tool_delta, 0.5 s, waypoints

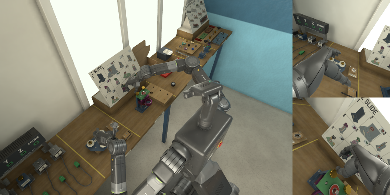R -120 968 937, -1 100 0, -94 -1 34, 36, tips 14 26 123, 23 77 126, 6 78 126, -9 41 66, -21 39 60. L -249 932 578, 4 64 76, 100 0 -5, 96, tips 15 12 123, 21 -106 124, 4 -106 125, -13 -107 122, -28 -104 102. Base. Camera 1145, -1 74 67, 100 2 0

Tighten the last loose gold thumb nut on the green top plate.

R505473502500500499512t497488502i500501500m500500500r500500500l500500500 L500501500500500500500 B500500499
